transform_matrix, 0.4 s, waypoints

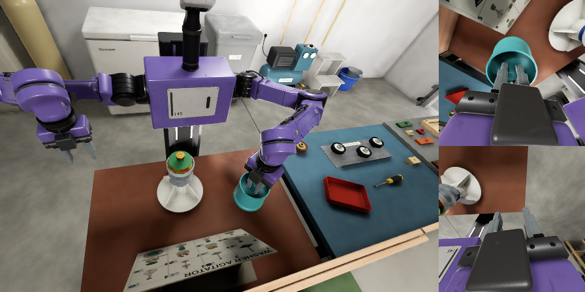R 350 -358 341, 0 0 -100, 13 -99 0, 46. L 514 120 284, 1 0 -100, -87 -49 -1, 21. Base. Camera 761 -153 829, -59 29 -75, 28 95 15
right matrix: 0.992 0.125 0.002 0.350 0.125 -0.992 0.002 -0.358 0.002 -0.002 -1.000 0.341; gripper: 0.046
left matrix: 0.493 -0.870 0.007 0.514 -0.870 -0.493 0.005 0.120 -0.001 -0.008 -1.000 0.284; gripper: 0.021
base: 0.000 0.000 0.000

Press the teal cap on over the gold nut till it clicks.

right matrix: 0.992 0.125 0.003 0.350 0.125 -0.992 0.003 -0.358 0.003 -0.002 -1.000 0.341
left matrix: 0.492 -0.871 0.003 0.424 -0.871 -0.492 0.003 0.007 -0.002 -0.004 -1.000 0.370; gripper: 0.001
